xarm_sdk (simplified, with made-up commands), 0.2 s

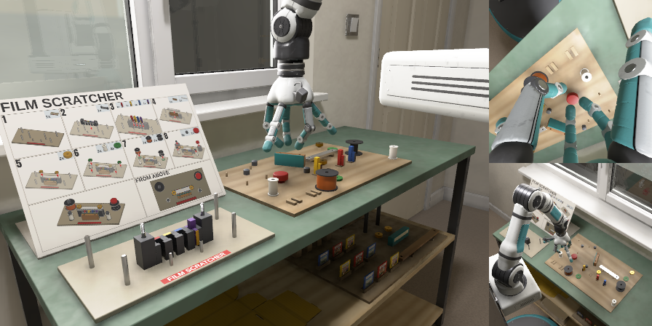R 442 207 896, -1 0 -100, 95 32 -1, 31, tips 0 -24 147, 113 -37 129, 14 18 146, -14 19 146, -113 -36 129. Base. Camera -280 626 1103, 88 -37 -29, -39 -92 -2
arm.set_servo_cartesian([441.8, 206.8, 895.5, -179.6, -0.2, 108.4])
arm.set_gripper_position(165)
arm.move_thumb(0.0, -23.6, 146.5)
arm.move_index(113.1, -36.7, 128.9)
arm.move_middle(13.8, 18.5, 146.3)
arm.move_ring(-13.6, 18.9, 146.3)
arm.move_little(-112.6, -36.5, 129.5)
base.move(0.0, 0.0, 0.0)

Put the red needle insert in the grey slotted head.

arm.set_servo_cartesian([471.0, 149.4, 895.2, -179.7, 0.3, 106.0])
arm.move_thumb(0.0, -23.3, 146.4)
arm.move_index(113.5, -37.1, 128.5)
arm.move_middle(13.7, 18.3, 146.2)
arm.move_ring(-13.8, 18.2, 146.4)
arm.move_little(-112.2, -36.4, 129.7)
base.move(-0.1, -0.2, 0.0)
